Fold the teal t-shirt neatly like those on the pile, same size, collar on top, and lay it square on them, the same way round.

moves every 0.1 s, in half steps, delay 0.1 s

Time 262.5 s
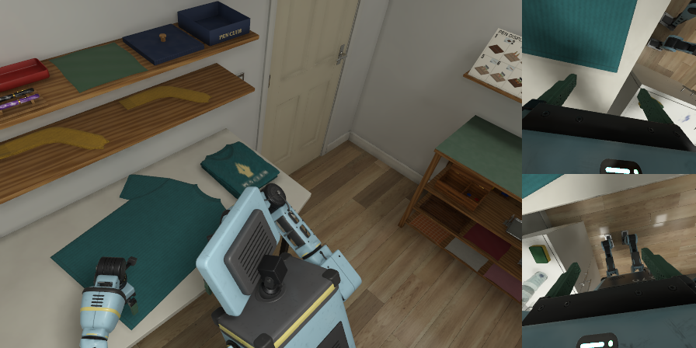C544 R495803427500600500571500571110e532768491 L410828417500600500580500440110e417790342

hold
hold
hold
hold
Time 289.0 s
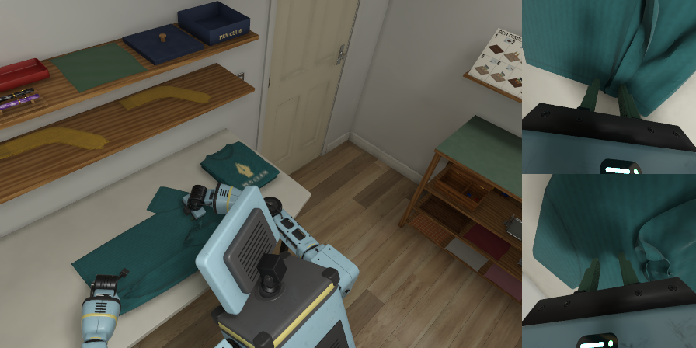C544 R449860543475593527564537432033e537805507 L383859436475593527563537432033e415805346

R487468513505500505500 L491468512505500505500
R492466508505500503500 L494470508505500503500
R495468505 L495470503
R497470505500500502500 L497468503
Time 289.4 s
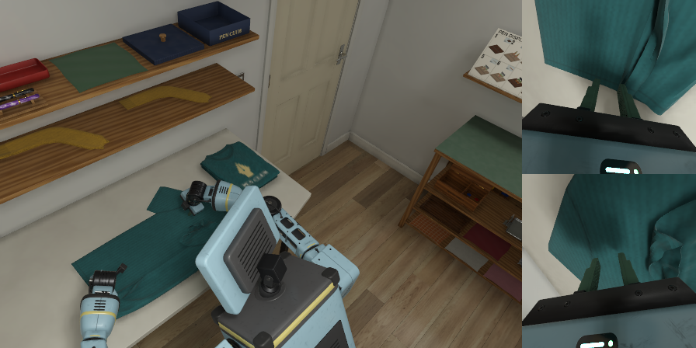C544 R447853546472591529563540433033e536802506 L381852438472591530562541433033e415803347

R497468503 L497466505
R497466503 L497466503
R498466500 L498468500
R500468500 L500468500
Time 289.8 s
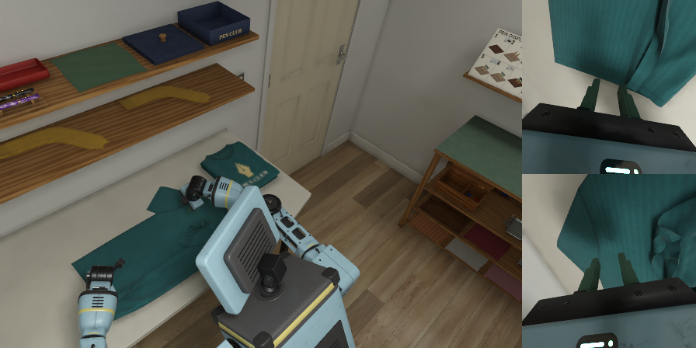C544 R447846546472591529562541433033e535799505 L381845439472591530562541433033e415801347

R500478502 L500478502
hold
hold
hold
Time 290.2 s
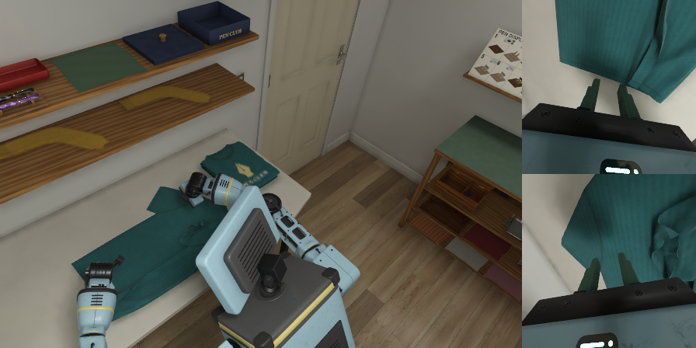C544 R447843547472591529562541433033e535798505 L381842439472591530562541433033e415800348

hold
hold
R500496498502500501500 L503514497498500499500e500498500
R500490498505500503500 L507528496
R500486500505500505500 L510532498498500499500
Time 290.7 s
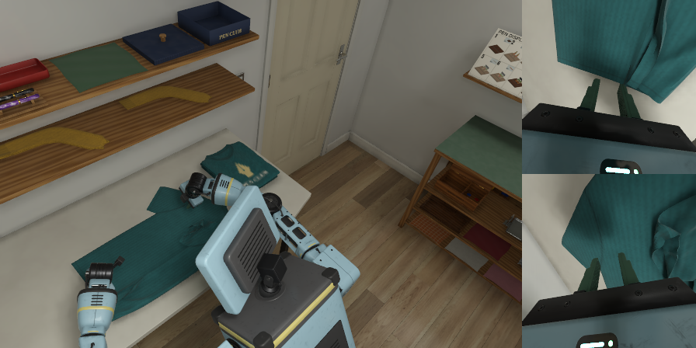C544 R447842546471590531562543434033e536797506 L381845439473592529562540433033e415800348

R500486500505500505500 L511534495495500497500
R500484500505500505500 L509532496
R500484502505500505500 L509530496497500497500
R500486500505500505500 L507532494497498497500
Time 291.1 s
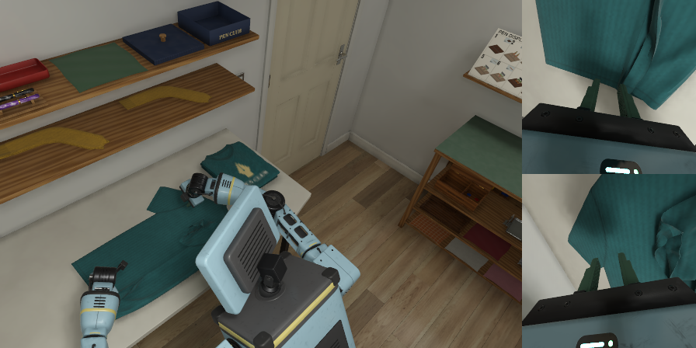C544 R447839546467588535560548436033e539795508 L383852438475593527563537432033e415802348

R500486498506500507500 L507532496497500497500
R500486500506500507500 L507534494498500499500
R500484500505500505500 L507532494498500499500
R500484500507500504500 L506524492e501502494
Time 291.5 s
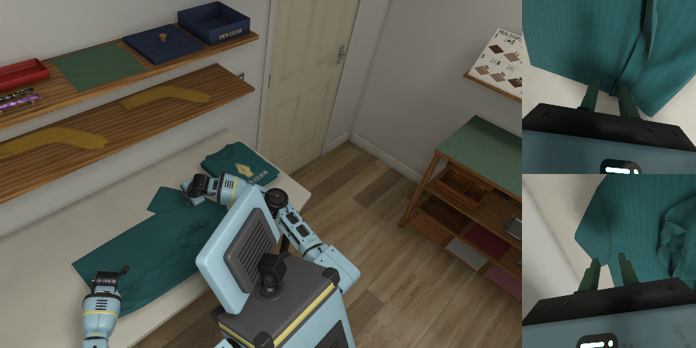C544 R447836546463585538558553438033e542794509 L385859437476594525564534432033e415805348

R500484500507500504500 L510514489
R500484500505500505500 L518506481
R500486500505500505500e511486504 L523502476e500502484
R500486498505500505500 L525502474e503498469
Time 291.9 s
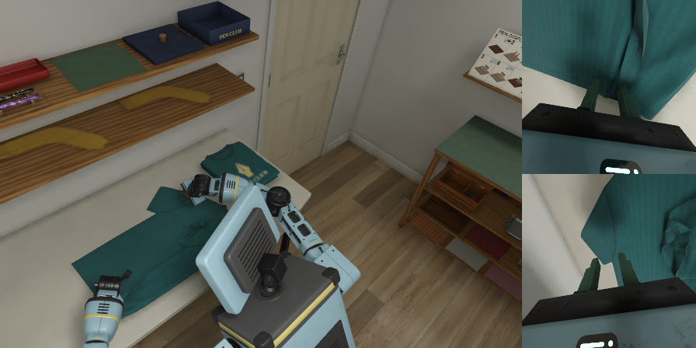C544 R447832546460581542556558441033e544792511 L388861433476594525564534431033e415805344

R500484498506500507500 L527502473
R500484500506500507500 L526502471
R500486502505500505500 L524500472
R500486500505500505500 L520498479
